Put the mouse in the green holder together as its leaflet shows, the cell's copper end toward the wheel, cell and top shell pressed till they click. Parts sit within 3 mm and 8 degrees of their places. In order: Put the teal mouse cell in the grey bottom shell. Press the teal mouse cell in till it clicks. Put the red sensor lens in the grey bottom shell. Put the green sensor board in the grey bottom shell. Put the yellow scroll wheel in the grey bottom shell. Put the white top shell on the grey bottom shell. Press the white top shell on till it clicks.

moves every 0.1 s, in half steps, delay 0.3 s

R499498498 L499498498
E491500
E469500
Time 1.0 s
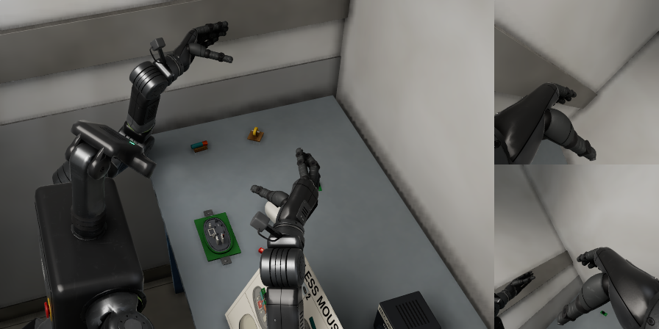C546 R516730468461521590580458544096t515488623i521606624m504606625r487607622l472604602e514788360 L486728578599506513512517402096t515512623i521394624m504394625r487393622l472396602e419803565

E437501
E405502
E378502
E363502
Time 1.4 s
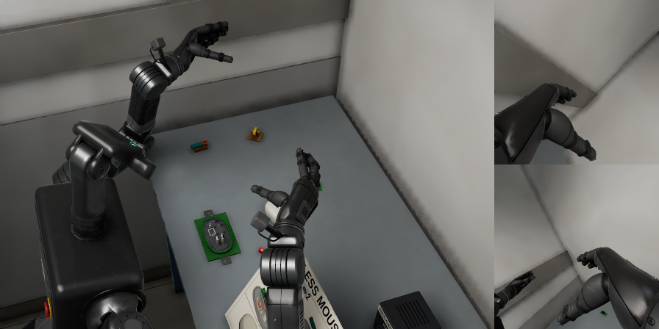C546 R516730468461521590580458544096t515488623i521606624m504606625r487607622l472604602e514788360 L486728578599506513512517402096t515512623i521394624m504394625r487393622l472396602e419803565

E359502
E368502
E390501
E421501
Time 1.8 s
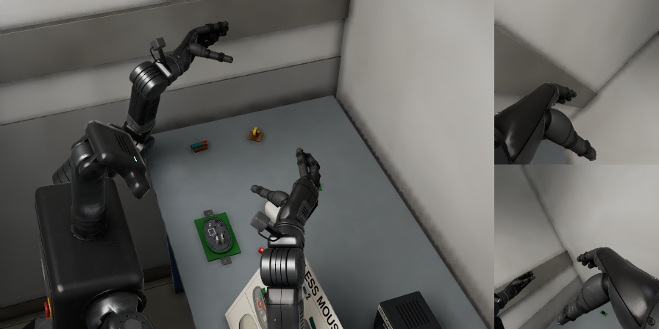C546 R516730468461521590580458544096t515488623i521606624m504606625r487607622l472604602e514788360 L486728578599506513512517402096t515512623i521394624m504394625r487393622l472396602e419803565

hold
hold
hold
hold
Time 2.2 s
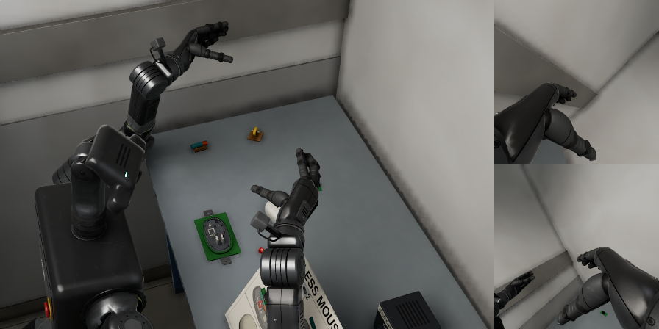C546 R516730468461521590580458544096t515488623i521606624m504606625r487607622l472604602e514788360 L486728578599506513512517402096t515512623i521394624m504394625r487393622l472396602e419803565

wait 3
E504500
E522502
E550505
E582508
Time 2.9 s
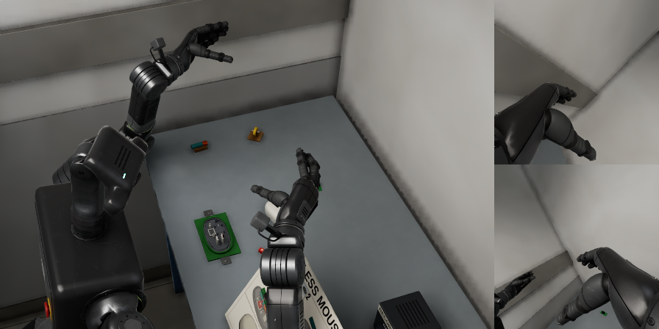C546 R516730468461521590580458544096t515488623i521606624m504606625r487607622l472604602e514788360 L486728578599506513512517402096t515512623i521394624m504394625r487393622l472396602e419803565

E612510
E635512
E648513
E651514
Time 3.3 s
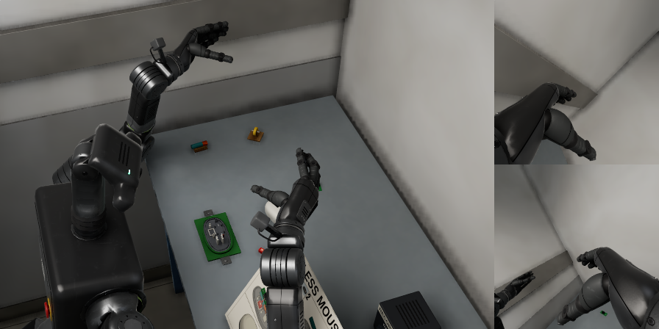C546 R516730468461521590580458544096t515488623i521606624m504606625r487607622l472604602e514788360 L486728578599506513512517402096t515512623i521394624m504394625r487393622l472396602e419803565

E644513
E627512
R497498497 E601509
E567506
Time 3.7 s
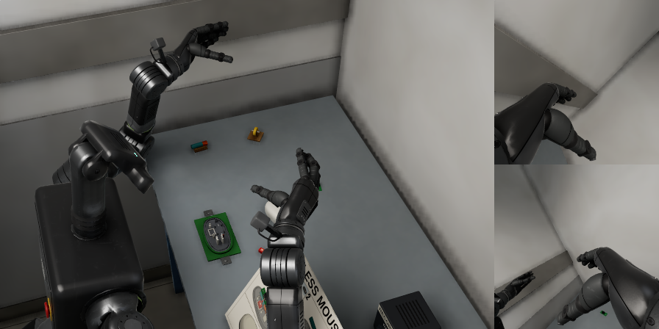C546 R516730468461521590580458544096t515488623i521606624m504606625r487607622l472604602e514788360 L486728578599506513512517402096t515512623i521394624m504394625r487393622l472396602e419803565

hold
hold
hold
hold
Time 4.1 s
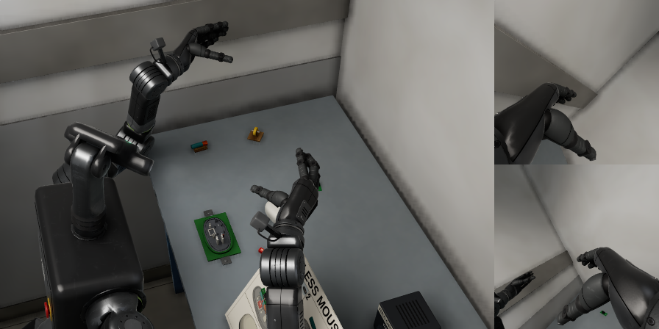C546 R515730468461521590580458544096t515488623i521606624m504606625r487607622l472604602e514788360 L486728578599506513512517402096t515512623i521394624m504394625r487393622l472396602e419803565

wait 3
R497492497 L497492497e509500494
R495480498e496484500 L494480496e526496483
R494464496501500497500e491468499 L492462497501500497500e538486472
R494452496e488456498 L494450496e540472466
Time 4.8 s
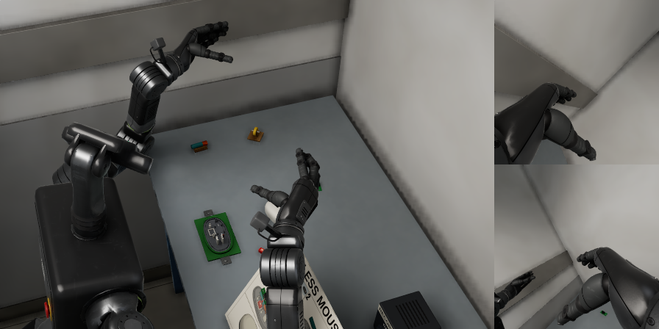C546 R515730468461521590580458544096t515488623i521606624m504606625r487607622l472604602e514788360 L486728578599506513512517402096t515512623i521394624m504394625r487393622l472396602e419803565

R496442495e489446500 L496440495e543460467
R497446497e489448500 L497444497e536458471
R499454498e488452498 L499452498e526462472
R500458500e488456498 L500456500e519464473
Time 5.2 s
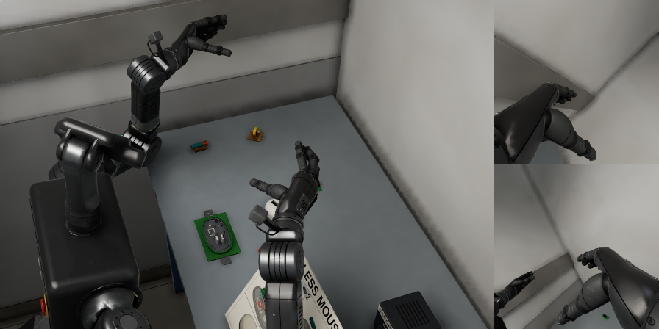C546 R515722468461520590579457544096t515488623i521606624m504606625r487607622l472604602e512779360 L485720578599504513512518402096t515512623i521394624m504394625r487393622l472396602e428798559

R500458500e488456498 L499458498e517464472
R499458498e488456498 L499458498e515464472
R499460498e488458498 L499458498e515464472
R499460498e488458498 L500460500e517464472
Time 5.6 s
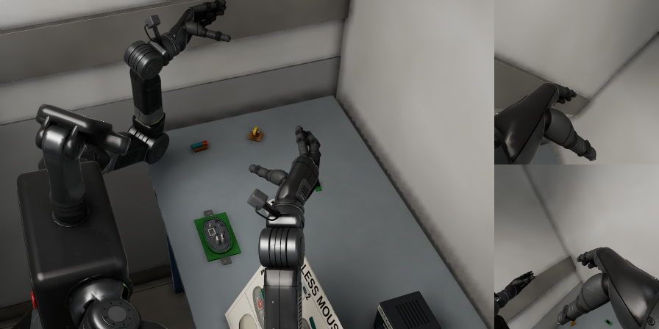C546 R515713468461521590579457544096t515488623i521606624m504606625r487607622l472604602e510770360 L485710578599505513512518402096t515512623i521394624m504394625r487393622l472396602e433790554

R502458499e491456499 L500460500e518462471
R502460499e491458499 L502462499e521462468
R500466500501500502500e490462497 L501464497e522466463
R500478500e487470494 L501476497500500500500e520476459
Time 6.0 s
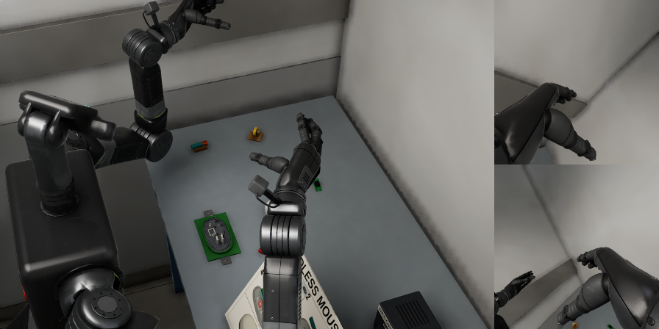C546 R515706468461521590579457544096t515488623i521606624m504606625r487607622l472604602e508763359 L485703578599505513512518402096t515512623i521394624m504394625r487393622l472396602e435784549

Re492484497 L500490500e519488466
Le512496482
R499498498
L497496499500500500500
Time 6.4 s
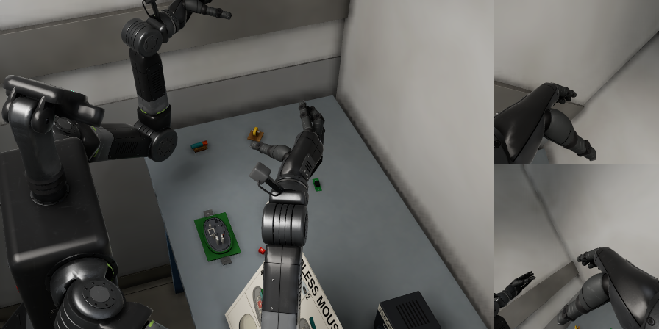C546 R515699468461520590579458544096t515488623i521606624m504606625r487607622l472604602e506755359 L486696578599505513512518402096t515512623i521394624m504394625r487393622l472396602e439778542

hold
hold
B501495498
B504484494
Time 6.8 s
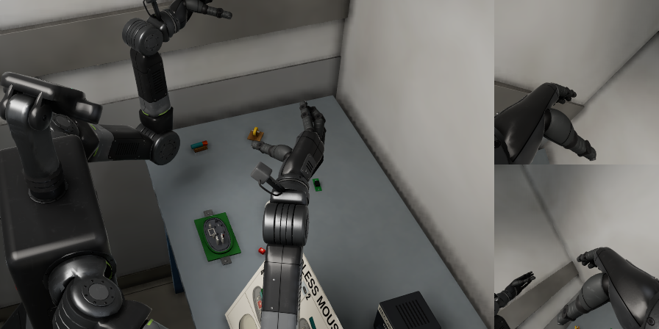C546 R516699468461520590580458544096t515488623i521606624m504606625r487607622l472604602e506755358 L486697578599505513512517402096t515512623i521394624m504394625r487393622l472396602e441778540

R501498493500500500500 B508470489
B511457485
B512449482
B513445480
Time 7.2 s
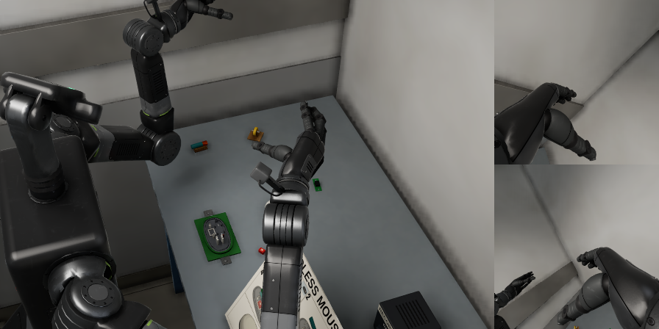C546 R516699467462521590580458543096t515488623i521606624m504606625r487607622l472604602e507755355 L488697577599505512511517402096t515512623i521394624m504394625r487393622l472396602e443777537

B513446480
B512450482
R492496506 B510459485
B507471489
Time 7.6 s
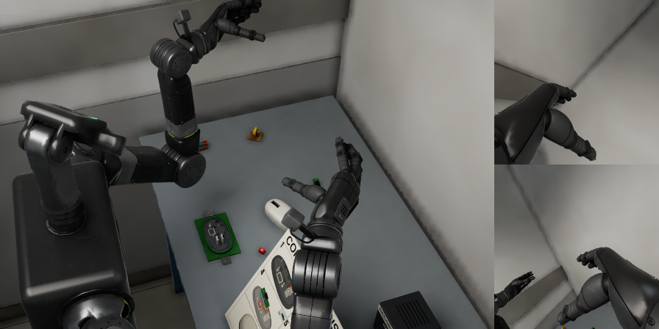C546 R533699436467520592582458538096t515488623i521606624m504606625r487607622l472604602e516755325 L511696548600505506505518402096t515512623i521394624m504394625r487393622l472396602e465777511

B504485494
hold
hold
hold
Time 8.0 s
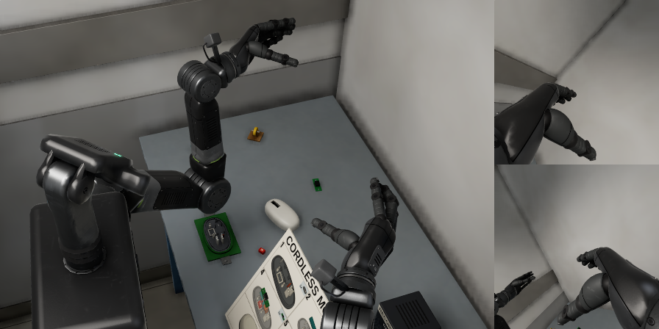C546 R542699418471520594584458535096t515488623i521606624m504606625r487607622l472604602e520755312 L524696531600505502501518402096t515512623i521394624m504394625r487393622l472396602e474777499

hold
hold
hold
hold
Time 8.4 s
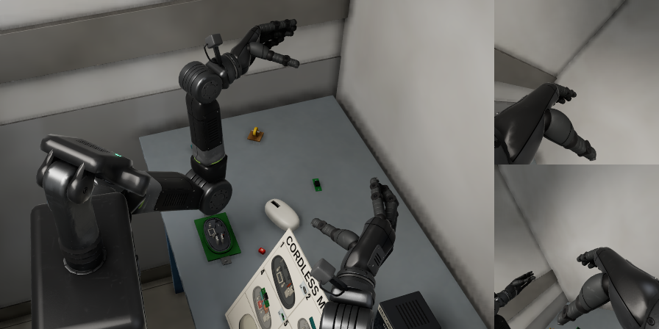C546 R541699420471521593584458535096t515488623i521606624m504606625r487607622l472604602e520755311 L524697532600505502501517401096t515512623i521394624m504394625r487393622l472396602e475777498

hold
hold
Lm500502500
Li498500500m500519499r500511501l500502501
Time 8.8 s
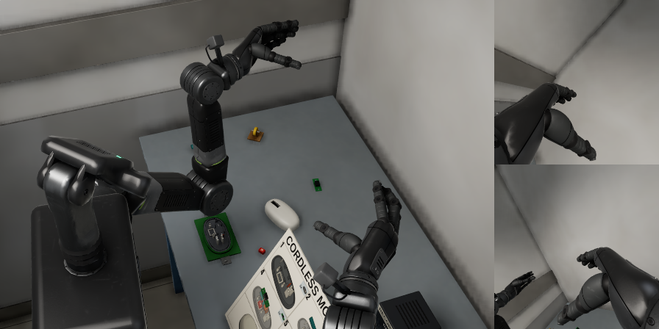C546 R542699418471520594584458535096t515488623i521606624m504606625r487607622l472604602e520755310 L525696531600505502501518402096t515512623i521394624m504394625r487393622l472396602e475777498

Li496500500m500544485r500542494l502524507
Li495500500m502555462r502563467l506554496
Lm502540457r503550448l507561468
Li498500500m502517470l505538455
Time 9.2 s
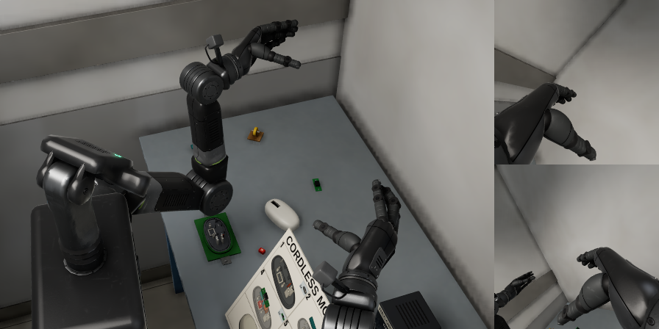C546 R542699418471520594584458535096t515488623i521606624m504606625r487607622l472604602e520755310 L525696531600505502501518402096t515512623i520394624m504407625r487401622l472398603e475777498

Lm501504487l501511465
Lm500501494l500500486
Li500501500m500500495r500499495l500499494
L492504502499498503500t500494501i500506501
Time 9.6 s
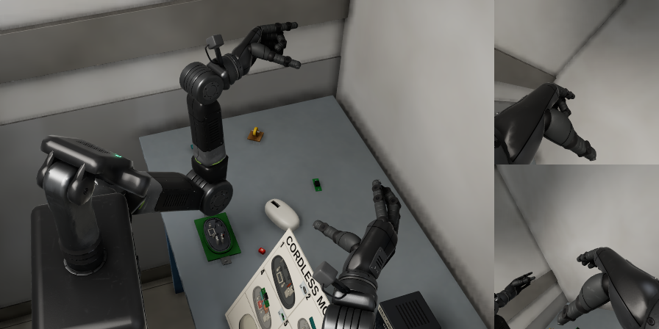C546 R542699418471520594584458535096t515488623i521606624m504606625r487607622l472604602e520755310 L525697531600505502501518402071t515512623i516396624m506456582r490460575l479462576e475777498

L481514508498498505500t500489501i500511501r500500497
L466532516499494510500t500488501i500514501
L448548526497492515500t500487500i500514500
L438562533497490520500t500487500i500513500
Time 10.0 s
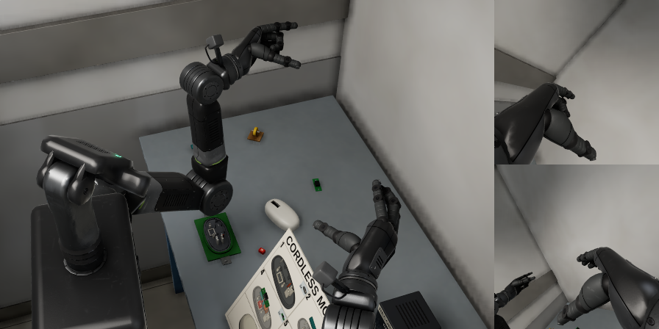C546 R542699418471520594584458535096t515488623i521606624m504606625r487607622l472604602e520755310 L524697531600506502501517402069t515511623i516397624m506456575r490459567l478462560e475777498

L433570536495488521500t500487500i500513500
L433576536494488523500t500487500i500512500
L433576536494488523500t500489500i500512500
L435576535494488522500t500491500i500511500
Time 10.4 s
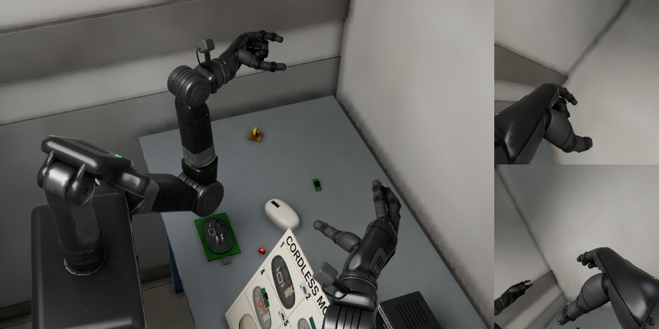C546 R542699418471520594584458535096t515488623i521606624m504606625r487607622l472604602e520755310 L515707536599516507505516401043t515494624i516415625m506456574r490460566l478461560e468782501

L435580535494486522500t500491500i500511500
L437580534494488522500t500491500i500504500e435540485
L439580535493488520500t500490500i500505500e436538482
L439580535493488520500t500495498i500507498r500500499l500499499
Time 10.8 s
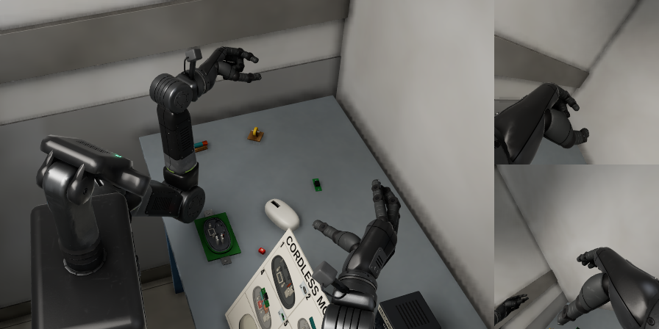C546 R542699419471520594584458535096t515488623i521606624m504606625r487607622l472604602e520755310 L502723544594531514511513401022t515480624i516430625m506456574r490460566l478461560e457790501

L441582534493488520500t502480493i504524491m500500498r500500497l501499498
L443584533493488520500t500498500i500500501m500500501r500499500l501500500
L443584533492488518500t501489497i501507497m500500499r500500499l500500499
L443584533492490518500t499507503i497490504m500500501r500500501l500500501
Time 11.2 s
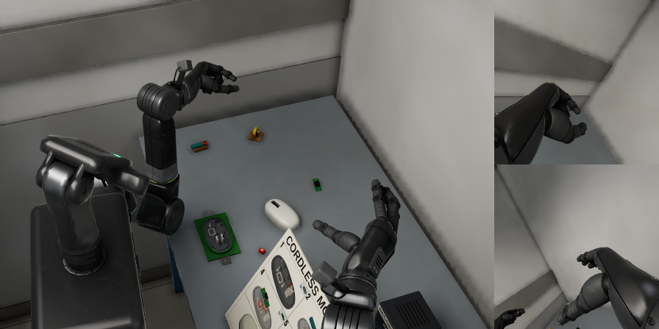C546 R542699419471520594584458535096t515488623i521606624m504606625r487607622l472604602e520755310 L489740552587544520518510402007t515469624i516438625m506456574r490460566l478461560e445798497

L445586532492490518500t499505502i498493502
L445586532492488518500
L446586531491488516500
L448586530491490516500t500501500
